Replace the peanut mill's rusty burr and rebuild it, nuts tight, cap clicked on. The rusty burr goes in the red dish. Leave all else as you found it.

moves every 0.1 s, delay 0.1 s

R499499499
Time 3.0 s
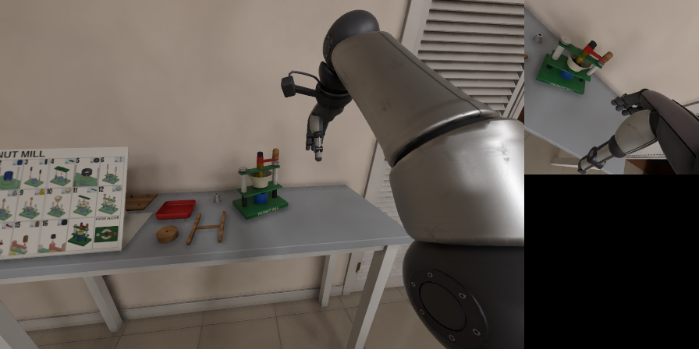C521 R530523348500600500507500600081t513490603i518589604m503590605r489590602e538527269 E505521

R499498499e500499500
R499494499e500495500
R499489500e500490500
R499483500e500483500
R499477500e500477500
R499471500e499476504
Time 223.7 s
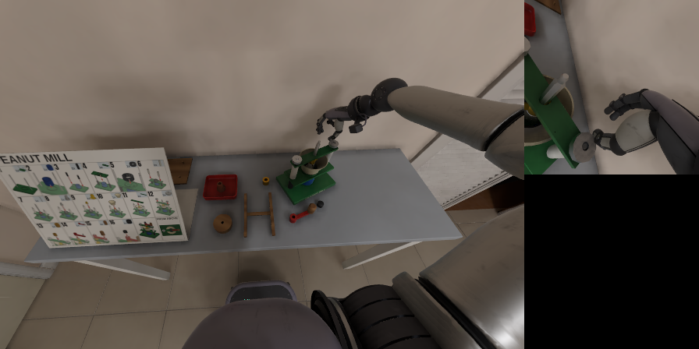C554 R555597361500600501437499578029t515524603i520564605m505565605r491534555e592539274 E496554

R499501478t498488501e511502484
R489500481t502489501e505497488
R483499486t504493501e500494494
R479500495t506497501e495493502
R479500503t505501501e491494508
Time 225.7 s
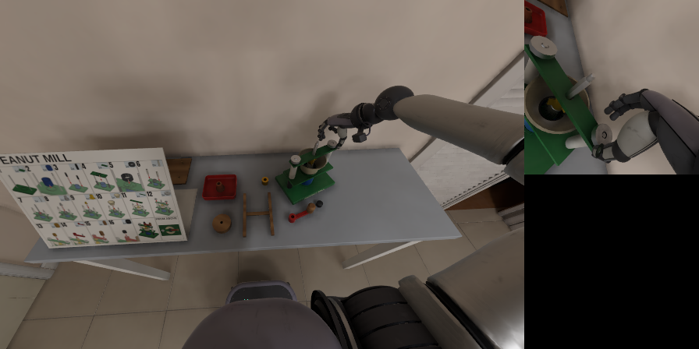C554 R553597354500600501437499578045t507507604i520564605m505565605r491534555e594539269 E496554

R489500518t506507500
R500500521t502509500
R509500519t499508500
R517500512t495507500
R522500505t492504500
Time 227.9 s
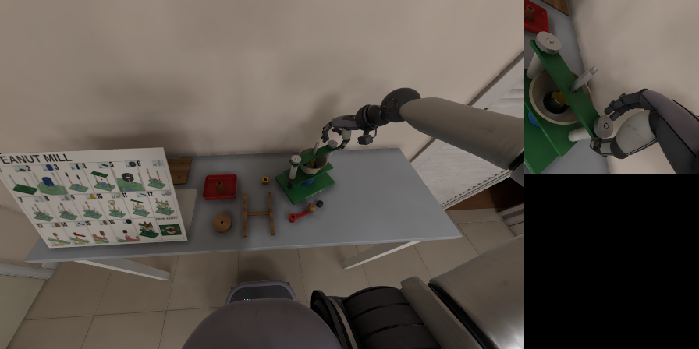C554 R557598353500600500437500578038t512514604i520564605m505565605r491534555e596540267 E496554

R480499502
R479499506
R483499513t501505500
R488499519t501508500
R499500522t499509500
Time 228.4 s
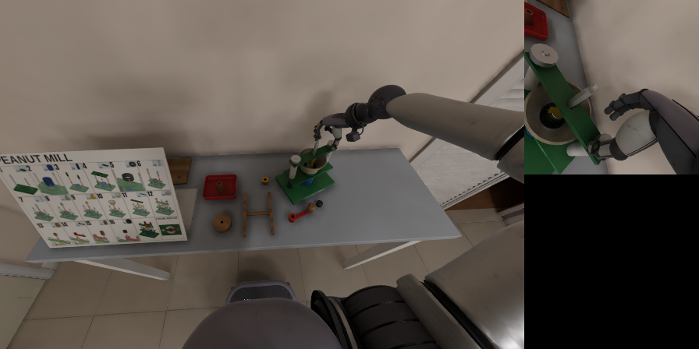C554 R550598355501600499437501578044t514508605i520564605m505565605r491534555e592538272 E496554

R509500520t496509499
R517500513t493507499
R522500504t492502499
R520501494t493498500
R516501486t495494501
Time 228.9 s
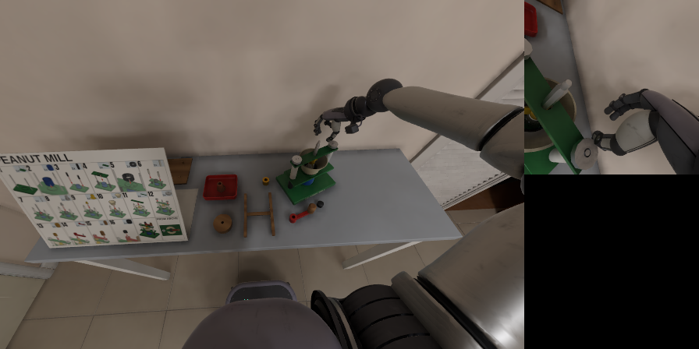C554 R553597361500600500437501578030t514522603i520564605m505565605r491534555e591539275 E496554

R506500481t498493501
R498500479500500500500t501491501
R490499482t503493501
R483499486t506494501
R479498494t508498501
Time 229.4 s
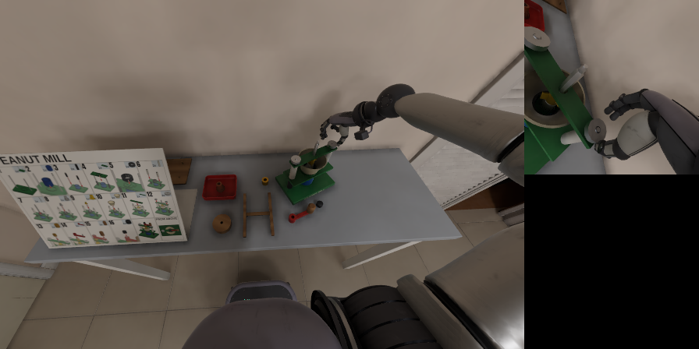C554 R556598355500600500437500578039t505513604i520564605m505565605r491534555e594540270 E496554

R478499502t509502500
R482499512t508505500
R488499519t505508500
R499500521t502508500
R509500519t498508500
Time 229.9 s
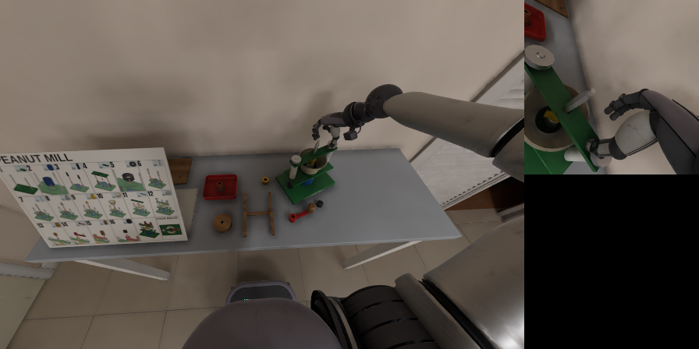C554 R550598357500600500437501578043t518509605i520564605m505565605r491534555e592538273 E496554

R517500513t495506499
R522500505t492503500
R520500495t490498500
R516500486t490494501
R508501480t492490501
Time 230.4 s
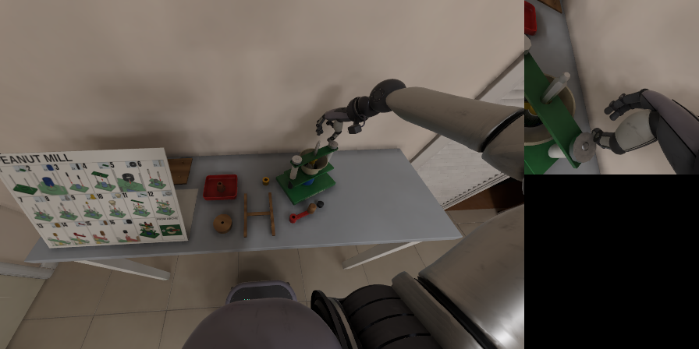C554 R555597361500600500437500578028t516524603i520564605m505565605r491534555e592540274 E496554

R500501477t496487501e512504483
R498501478t500485502
R500501479500499500500t505485502
R502499486500485500500t508491501
R502500492500466500500t505500500
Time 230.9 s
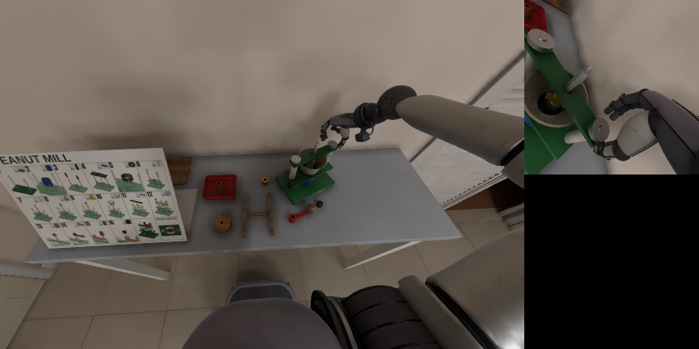C554 R556598354500600500437500578041t507511604i520564605m505565605r491534555e596541268 E496554

R502500498499450500500t503504500
R501500500499441500500
R499499500500438501500t501504500
R497499499501438501500
R497499499501451502500
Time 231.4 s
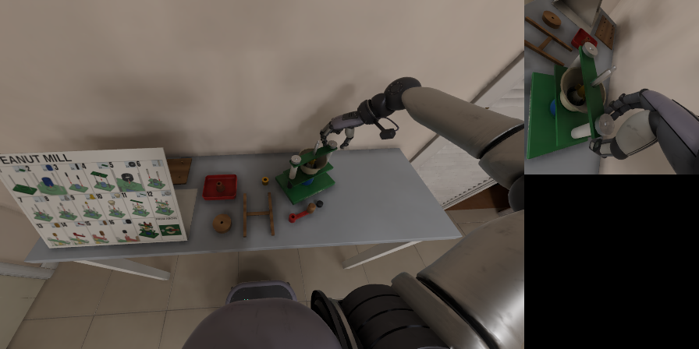C554 R558598352502600499404502529040t512513604i520565605m505565605r491534555e594547276 E496554

R497499499
R498499499500486501500
hold
hold
hold
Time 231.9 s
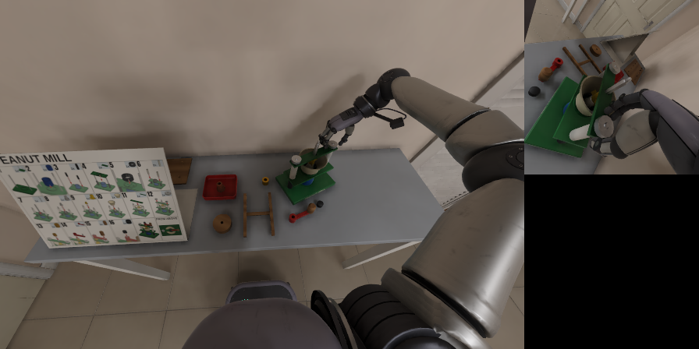C554 R557598352500600500401500487038t513514604i520565605m505565605r491534555e587549285 E496554

Rt500502500i500497500m500498500
Rt500505500i500495500m500495500
Ri500495500
Rt500504500i500495500m500495500
Rt500504500i500495500m500495500
Rt500504500i500495500m500495500
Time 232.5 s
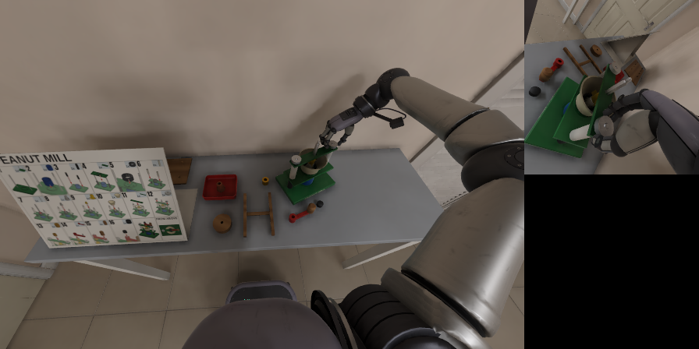C554 R557598352500600500401500486029t513518604i520559605m505560605r491534555e587549286 E496554

Rt500504500i500497500m500495500
Rt500506499i499496499m500497499
Rt501517495i499492497m500493497r500500498
Rt503526491i498487496m499489495
R499499499500501500500m499488495r500500497
R499499499500517500500t503526491i498485496m500487495
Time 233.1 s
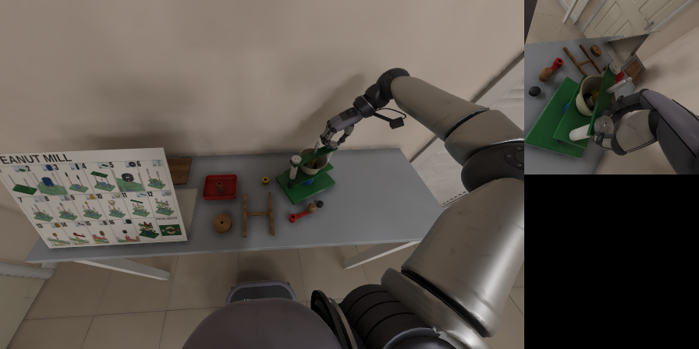C554 R557598352500600500401500486022t513522604i520556605m505556605r491534553e587549285 E496554

R499499499500537499500i498485495r500500498
R499499499500554499500r500500498
R500499499501563500500t504526490r500500498e528492455
R499499499501566500500
R499499499501568501500t507525490r500501498
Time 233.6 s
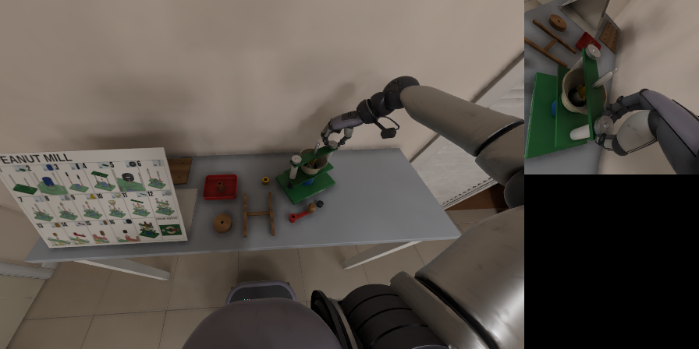C554 R557598352502600499409502540020t509523604i520555605m506556605r491534550e594547276 E496554

R498499500501568501500
R498499500502568501500t511525491r500501498e466436481
R499498499502567501500
R500498499502565500500t514526491r500501499
R500498499502557500500t516526490i498488496r500501499
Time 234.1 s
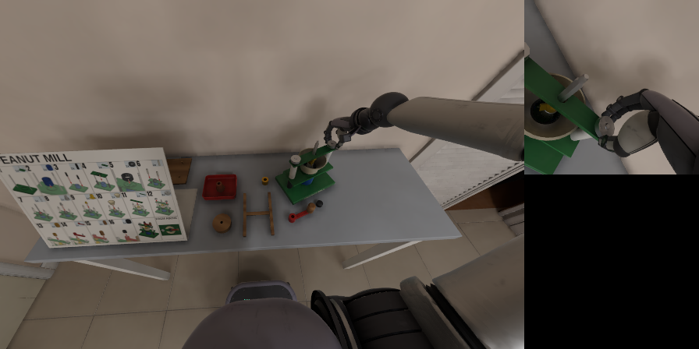C554 R556598353501600499475501597019t504523603i520554605m506556605r491535548e588529266 E496554

R498499500500490500500
Rt519526490m498486494r500501499
Rt521526490
Rt522526490
Ri497486495m499488495
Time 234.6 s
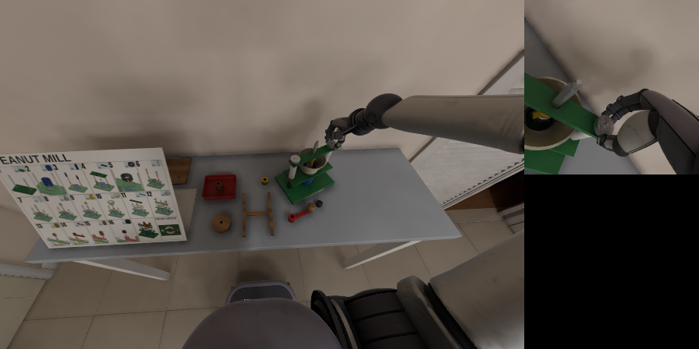C554 R556598353500600499478501598020t509523604i521555605m505555605r491536547e582524266 E496554

Rt510519494i498489497m499492497
Rt503506499i499497499m500498499
Rt499500500i501501500m501501500
Rt500498500i500503500m501503500
Rt501498500i500504500m501504500
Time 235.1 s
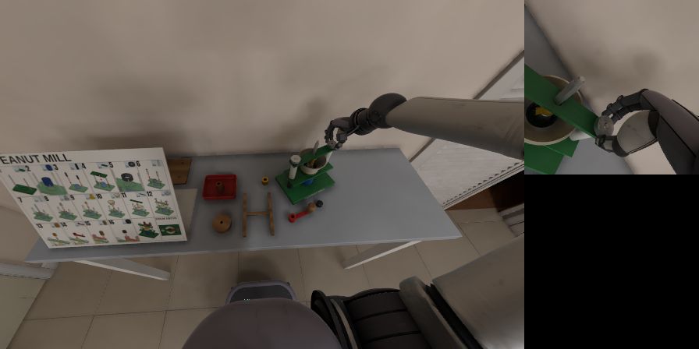C554 R557598353500600499474501597022t508521604i521556605m505556605r491536547e586527265 E496554

Rt502497500i500505500m500504500
Rt504493500i500508500m500508500r500499504
Rt505493500m500506500
Rt503496500i499504500r500499504
Rr500499504
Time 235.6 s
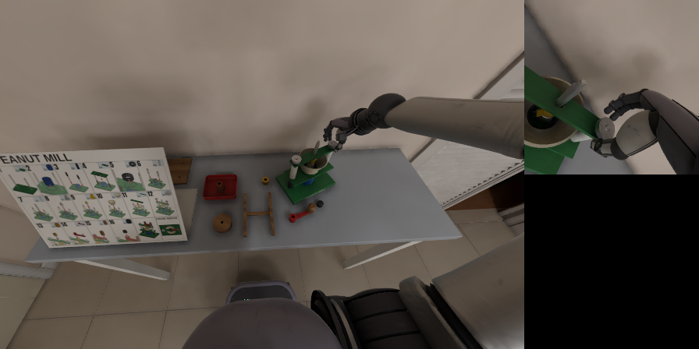C554 R556598353500600499474501597040t512513604i521565605m505565605r491535550e587527266 E496554

Rr500499504
Rt500501500r500499504e506506500
Re515516499
Re522526499
R499500499e525533500
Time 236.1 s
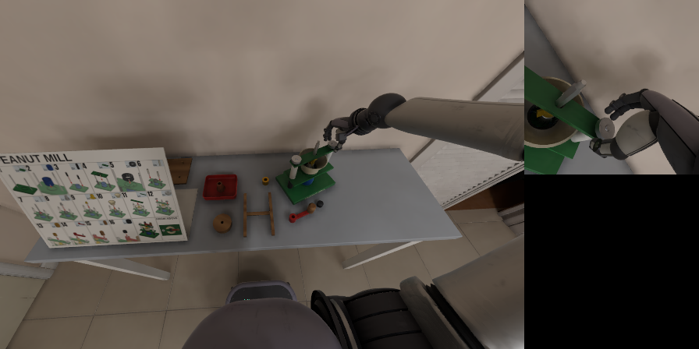C554 R556598353500600499474501597040t512513604i520566605m505565605r491534555e588528266 E496554

Re525536500
Re523538501
Re520537502
Re517536502
Re514534503
